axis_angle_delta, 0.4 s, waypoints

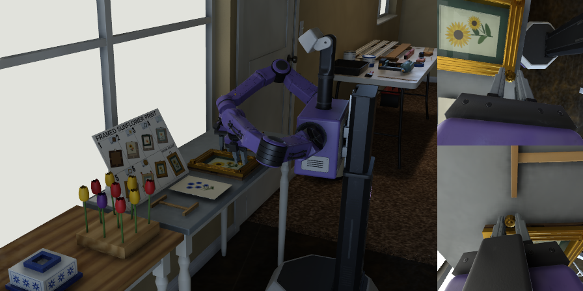R 491 -49 32, 0 0 -100, -100 -1 0, 24. L 343 194 85, -6 -34 -94, -98 18 -1, 24. Base. Camera -247 2170 881, 31 -89 -34, -94 -33 0

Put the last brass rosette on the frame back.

right position: 1.7 1.1 4.7; rotation: 0.00 0.00 1.00 41.7; gripper: 1.3
left position: 0.0 0.0 0.0; rotation: -0.06 -0.79 0.60 0.1; gripper: 1.2
